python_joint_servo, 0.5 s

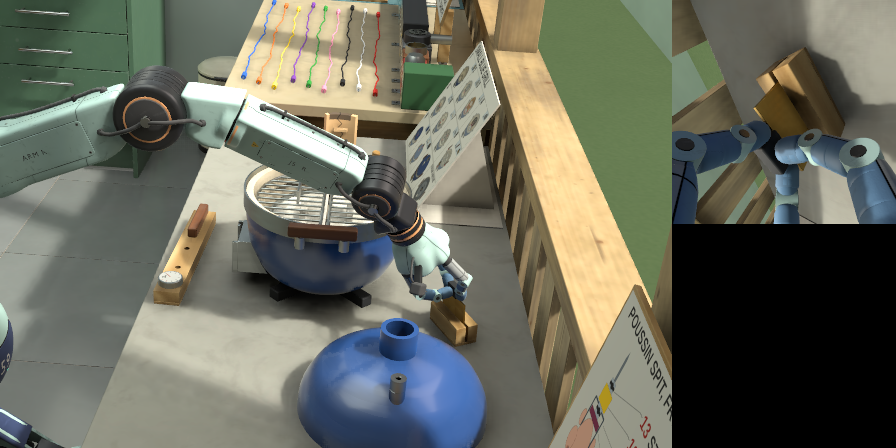R joints 0 48 54 24 37 -159, 766 66 79, 52 25 -82, -73 62 -28, 13, tips 0 -20 145, 2 1 138, -18 13 145. Torso joints 160. Base. Camera 602 -1321 901, -2 89 -46, 100 5 6
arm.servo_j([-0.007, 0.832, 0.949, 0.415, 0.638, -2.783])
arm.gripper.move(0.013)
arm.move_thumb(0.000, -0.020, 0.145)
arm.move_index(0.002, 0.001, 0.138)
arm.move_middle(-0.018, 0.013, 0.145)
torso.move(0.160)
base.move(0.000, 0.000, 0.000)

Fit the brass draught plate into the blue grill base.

arm.servo_j([-0.015, 0.711, 0.931, 0.340, 0.759, -2.681])
arm.gripper.move(0.012)
arm.move_thumb(0.000, 0.009, 0.128)
arm.move_index(-0.015, -0.007, 0.125)
arm.move_middle(0.014, -0.015, 0.116)
